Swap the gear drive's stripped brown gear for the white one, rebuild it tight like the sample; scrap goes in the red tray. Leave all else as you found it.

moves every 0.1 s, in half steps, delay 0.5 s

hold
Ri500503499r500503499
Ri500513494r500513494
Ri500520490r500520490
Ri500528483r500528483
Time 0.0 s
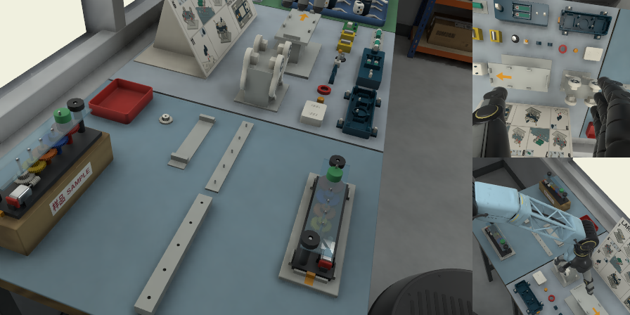C541 R544570471500600500473500404153t500408676i530590678m500590678r470590678e616436408

Ri500522485r500522485
Ri500512491r500512491
Ri500506495r500506495
Ri500503497r500503497
hold
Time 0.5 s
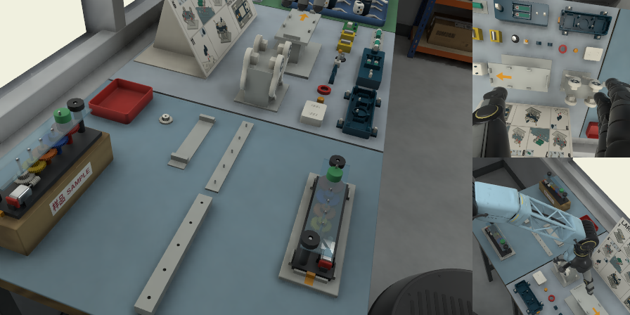C541 R544570471500600500473500404153t500408676i530606671m500590678r470606671e616436408

R499494490500502500500t500504500m500497500
R497484476500506500500t500507500m500493500
R495482448500512500500t500510500m500490500
R492488420500520500500t500510499m500490499
R489496401500526500500t500510499m500490499
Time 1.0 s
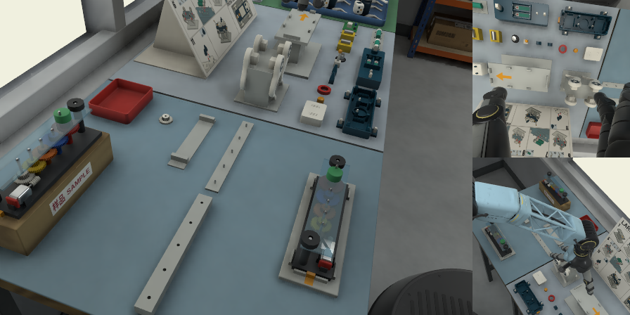C541 R544570471500600500473500404153t500407676i530622659m500590678r470622659e616436408

R491498394500530500500t500508500m500490500
R491500392500534500500t500507500m500490500
R488500391500538500500t500506500m500489500
R488500391498540500500t500507500m500489500
